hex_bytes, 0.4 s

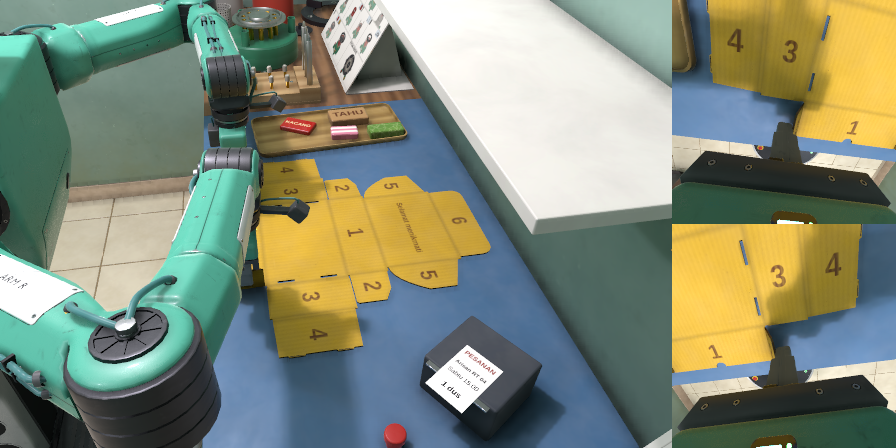R -141 644 623, -1 100 4, 18 4 -98, 0. L -192 644 904, 0 100 -4, 17 -4 -98, 0. Base. Camera 706, 0 65 76, 100 -1 0

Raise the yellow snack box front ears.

7FB5FE878A1B80B7FFFFF7FCA048765F6801803FFE800800800
